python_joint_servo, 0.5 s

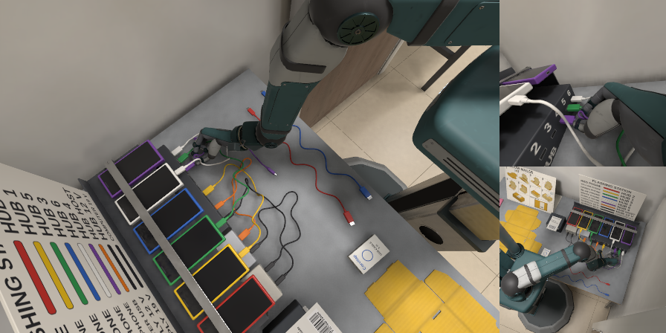R joints -47 81 92 -53 72, 457 486 35, -2 83 -56, 100 -4 -9, 0, tips 16 39 123, 18 53 124, 6 45 63. Torso joints 814. Base. Camera 152 502 719, 27 -16 -95, -64 -77 -5
arm.servo_j([-0.827, 1.405, 1.610, -0.920, 1.256])
arm.gripper.move(0.000)
arm.move_thumb(0.016, 0.039, 0.123)
arm.move_index(0.018, 0.053, 0.124)
arm.move_middle(0.006, 0.045, 0.063)
torso.move(0.814)
base.move(0.000, 0.000, 0.000)

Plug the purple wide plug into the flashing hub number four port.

arm.servo_j([-0.841, 1.401, 1.592, -0.889, 1.271])
arm.move_thumb(0.017, 0.054, 0.117)
arm.move_index(0.019, 0.040, 0.118)
